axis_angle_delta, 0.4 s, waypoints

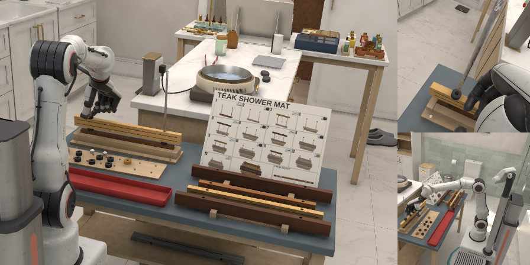R 636 182 134, -14 26 -96, 99 0 -14, 17, tips 25 39 154, 24 93 156, 9 62 105, -14 58 93, -30 55 84. Base. Camera -881 -625 856, 88 23 -41, 28 -96 7

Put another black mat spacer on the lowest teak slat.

position: -6.1 0.1 -2.4; rotation: 0.05 -0.24 -0.97 10.2; gripper: 1.6; thumb: 0.0 0.0 0.0; index: 0.0 -0.1 0.0; middle: 0.0 0.0 0.0; ring: 0.0 0.0 0.0; little: 0.0 0.0 -0.1
base: 0.0 0.0 0.0
